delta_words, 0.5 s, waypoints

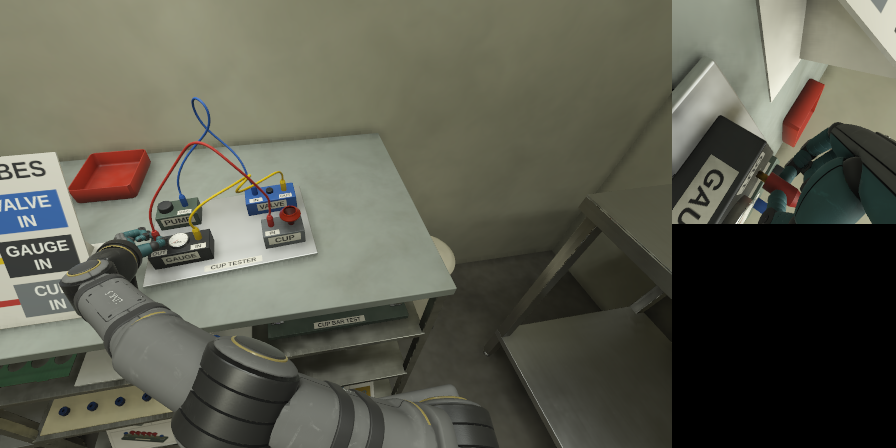R -361 489 441, 41 44 80, -90 6 43, 2, tips 15 28 90, 15 48 91, 6 38 53. Base. Head -10 46. Camera 559, 0 72 70, 100 0 0

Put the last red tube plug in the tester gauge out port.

R down 3 near 1 tipnear 1 close 2t501504498i501495498m500500500 B500500500 E500500
